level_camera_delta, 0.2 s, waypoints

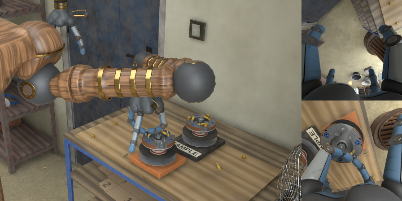R 7 771 1324, 6 100 -2, -92 6 38, 7, tips 0 -10 156, 143 0 160, 0 16 163, -146 0 158. L -387 587 1787, 0 100 0, 87 0 -50, 195, tips 0 110 179, 110 0 179, 0 -110 179, -110 0 179. Camera 900, 1 43 90, 100 -2 0

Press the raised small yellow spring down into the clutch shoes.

R499509499500500501514t500485516i503500497m500500500r500500500 L500500500
